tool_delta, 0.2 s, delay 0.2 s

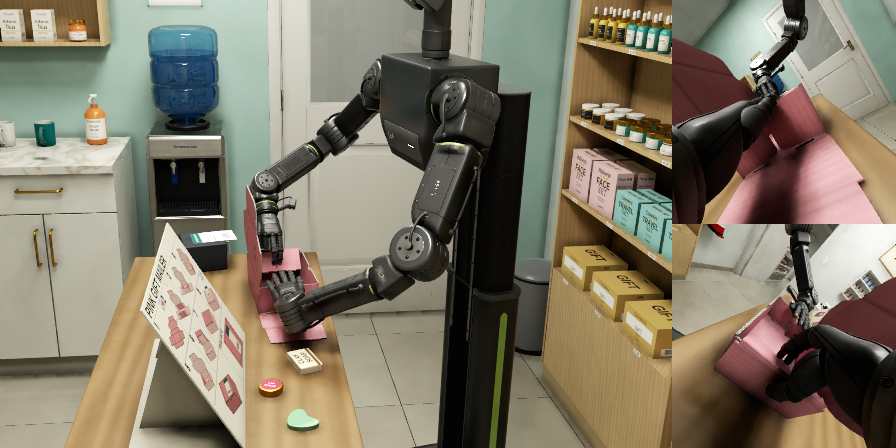R -146 709 1806, 4 98 -20, 22 -21 -95, 37, tips 13 13 105, 20 63 105, 5 63 105, -8 34 52, -17 33 47. L -90 756 1618, 0 78 62, 25 60 -75, 23, tips 37 -90 62, 23 -121 81, 4 -129 86, -15 -122 82, -33 -104 71. Base. Camera 768, 0 32 95, 100 -1 0

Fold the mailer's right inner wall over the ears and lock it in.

R499497503498497499476t501519496i499493499m500493499r500501498l500501498 L501508510499502498503t505503505m500500500l497506506 B500500500
